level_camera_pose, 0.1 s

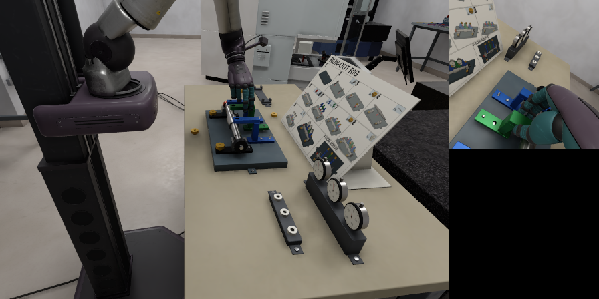R 89 342 807, 16 99 6, 16 3 -99, 16, tips 16 37 126, 22 68 128, 1 68 132, -10 40 66, -21 39 60. Base. Camera 1331, 2 55 84, 100 -4 0
R522585452516599506516503401016t500500500i500500500m500500500r500500500l500500500 B500500500

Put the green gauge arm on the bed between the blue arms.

R522587452516599506516503401001t501534485i499482495m502484495
